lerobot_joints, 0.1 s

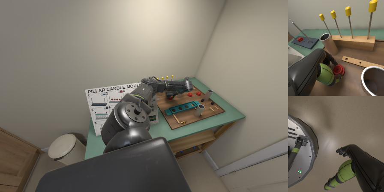R joints 20 28 -109 31 105 -22 23, 123 -333 437, -71 23 -67, 61 -28 -74, 96, tips 15 -12 123, 21 106 124, 4 106 125, -13 107 122, -28 104 102. L joints 55 58 -65 61 43 -97 144, 450 616 854, 18 18 -97, 73 -69 0, 15, tips 15 -25 124, 16 -66 125, 6 -44 71, -10 -40 63, -21 -39 56. Torso joints 449. Base. Head 73 42. Camera 47 81 1425, 22 71 -67, 96 -29 0
{"right_j1.pos": 20.1, "right_j2.pos": 28.2, "right_j3.pos": -109.3, "right_j4.pos": 31.4, "right_j5.pos": 105.0, "right_j6.pos": -21.5, "right_j7.pos": 23.4, "right_grip.pos": 100, "right_thumb_x.pos": 15.0, "right_thumb_y.pos": -12.1, "right_thumb_z.pos": 123.1, "right_index_x.pos": 21.1, "right_index_y.pos": 105.7, "right_index_z.pos": 124.2, "right_middle_x.pos": 4.0, "right_middle_y.pos": 106.4, "right_middle_z.pos": 125.3, "right_ring_x.pos": -12.5, "right_ring_y.pos": 106.7, "right_ring_z.pos": 121.6, "right_little_x.pos": -28.1, "right_little_y.pos": 104.4, "right_little_z.pos": 102.2, "left_j1.pos": 55.5, "left_j2.pos": 58.2, "left_j3.pos": -65.2, "left_j4.pos": 60.9, "left_j5.pos": 42.9, "left_j6.pos": -96.6, "left_j7.pos": 143.8, "left_grip.pos": 16, "left_thumb_x.pos": 14.9, "left_thumb_y.pos": -24.9, "left_thumb_z.pos": 124.2, "left_index_x.pos": 15.6, "left_index_y.pos": -66.2, "left_index_z.pos": 125.1, "left_middle_x.pos": 6.3, "left_middle_y.pos": -43.5, "left_middle_z.pos": 71.1, "left_ring_x.pos": -9.7, "left_ring_y.pos": -40.1, "left_ring_z.pos": 62.8, "left_little_x.pos": -21.2, "left_little_y.pos": -39.3, "left_little_z.pos": 56.4, "t1.pos": 448.8, "forward.pos": 0.0, "left.pos": 0.0, "turn_left.pos": 0.0, "pan.pos": 72.9, "tilt.pos": 41.8}

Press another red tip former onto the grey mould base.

{"right_j1.pos": 20.1, "right_j2.pos": 28.2, "right_j3.pos": -109.3, "right_j4.pos": 31.4, "right_j5.pos": 105.0, "right_j6.pos": -21.5, "right_j7.pos": 23.4, "right_grip.pos": 100, "right_thumb_x.pos": 14.9, "right_thumb_y.pos": -12.0, "right_thumb_z.pos": 123.1, "right_index_x.pos": 21.1, "right_index_y.pos": 105.6, "right_index_z.pos": 124.3, "right_middle_x.pos": 3.9, "right_middle_y.pos": 106.3, "right_middle_z.pos": 125.3, "right_ring_x.pos": -12.6, "right_ring_y.pos": 106.7, "right_ring_z.pos": 121.6, "right_little_x.pos": -28.2, "right_little_y.pos": 104.3, "right_little_z.pos": 102.2, "left_j1.pos": 56.4, "left_j2.pos": 59.3, "left_j3.pos": -64.7, "left_j4.pos": 62.8, "left_j5.pos": 43.0, "left_j6.pos": -98.4, "left_j7.pos": 143.4, "left_grip.pos": 0, "left_thumb_x.pos": 16.9, "left_thumb_y.pos": -47.4, "left_thumb_z.pos": 117.3, "left_index_x.pos": 18.6, "left_index_y.pos": -44.9, "left_index_z.pos": 118.2, "left_middle_x.pos": 6.3, "left_middle_y.pos": -43.5, "left_middle_z.pos": 68.8, "left_ring_x.pos": -9.8, "left_ring_y.pos": -40.1, "left_ring_z.pos": 60.5, "left_little_x.pos": -20.4, "left_little_y.pos": -40.3, "left_little_z.pos": 55.0, "t1.pos": 448.8, "forward.pos": 0.0, "left.pos": 0.1, "turn_left.pos": 0.0, "pan.pos": 72.9, "tilt.pos": 41.8}
